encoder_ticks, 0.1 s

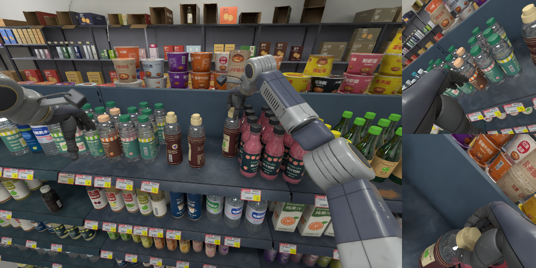R joints 21 101 -53 38 57 -77 13, 738 -236 205, 14 0 -99, 99 0 14, 35, tips 15 21 124, 21 71 126, 3 70 126, -12 64 122, -28 66 109. L joints 50 98 -50 91 67 -91 35, 564 249 223, 21 0 -98, -98 0 -21, 96, tips 15 12 123, 21 -106 124, 4 -106 125, -13 -107 122, -28 -104 102. Torso joints 820. Camera 126 -13 458, 87 -13 -48, -15 -99 0
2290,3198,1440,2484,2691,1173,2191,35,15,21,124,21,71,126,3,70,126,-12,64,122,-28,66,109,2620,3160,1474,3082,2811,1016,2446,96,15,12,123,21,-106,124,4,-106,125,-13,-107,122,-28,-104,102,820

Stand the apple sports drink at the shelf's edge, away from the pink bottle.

2288,3201,1441,2477,2692,1174,2186,20,16,41,119,21,59,123,4,63,124,-12,63,122,-28,66,109,2620,3160,1474,3082,2811,1016,2446,96,15,12,123,21,-106,124,4,-106,125,-13,-107,122,-28,-104,102,820
